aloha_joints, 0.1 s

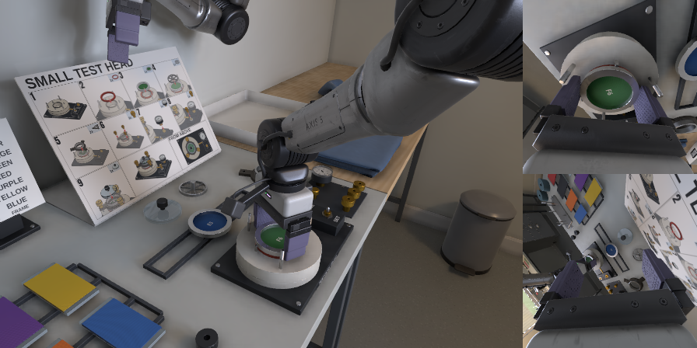R joints 18 10 -43 114 41 -90 35, 375 42 315, 3 54 -84, 37 -79 -50, 94. L joints -10 57 -68 111 11 -55 95, 96 298 66, 0 0 -100, 40 -92 0, 84. Torso joints 671. Base. Camera 204 797 464, -13 -87 -49, -99 11 6
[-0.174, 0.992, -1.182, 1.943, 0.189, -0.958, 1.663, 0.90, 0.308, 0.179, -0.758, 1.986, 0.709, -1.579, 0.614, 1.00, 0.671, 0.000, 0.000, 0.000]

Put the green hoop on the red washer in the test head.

[-0.174, 0.992, -1.182, 1.943, 0.189, -0.958, 1.662, 1.00, 0.308, 0.179, -0.758, 1.986, 0.708, -1.579, 0.614, 1.00, 0.671, 0.000, 0.000, 0.000]
